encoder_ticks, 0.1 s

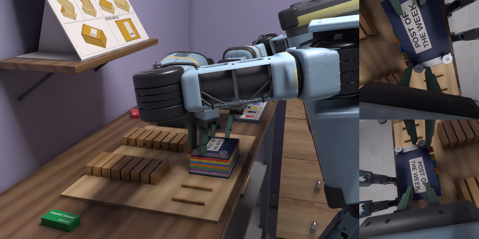R joints 88 50 -90 131 77 -52 -12, 337 -69 929, -1 58 -82, 100 1 0, 32. L joints 100 26 -93 118 81 -87 -32, 367 62 936, 0 0 -100, -83 56 0, 32. Torso joints 468. Base. Camera 73 1080 1357, 31 -90 -31, -95 -32 0
3051,2616,1029,3534,2925,1452,1909,32,3191,2344,990,3387,2967,1054,1688,32,468,0,0,2048

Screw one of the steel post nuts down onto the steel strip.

3049,2613,1027,3533,2919,1451,1912,32,3170,2343,1012,3387,2956,1033,1998,32,468,0,0,2048
